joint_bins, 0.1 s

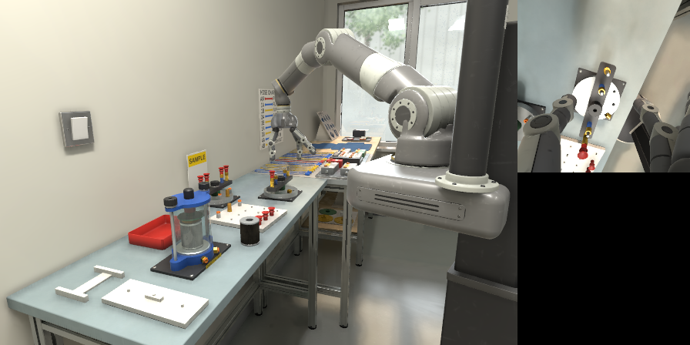R joints 24 56 -4 55 -22 83 95, 706 -318 1021, -2 -2 -100, -82 -57 3, 92, tips 0 -56 185, 30 121 160, 0 59 186, -30 120 161. Torso joints 827. Base. Camera -173 772 1257, 67 -71 -22, -73 -69 -3

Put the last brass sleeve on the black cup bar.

128 128 128 128 128 128 128 247 128 126 127 128 128 128 128 132 126 128 128 128 128 128 128 128
